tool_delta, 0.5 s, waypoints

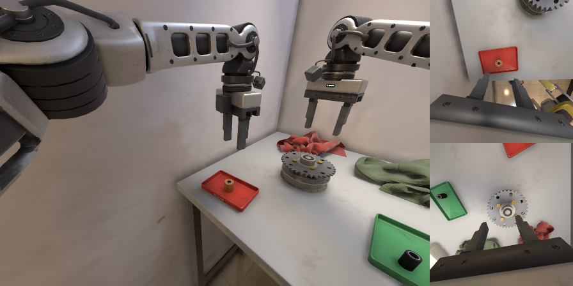R 289 141 405, 0 100 0, -59 0 80, 59. L 49 163 367, 0 100 0, 48 0 -88, 49. Base. Camera 336, 0 42 91, 100 0 0

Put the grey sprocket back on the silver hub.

done
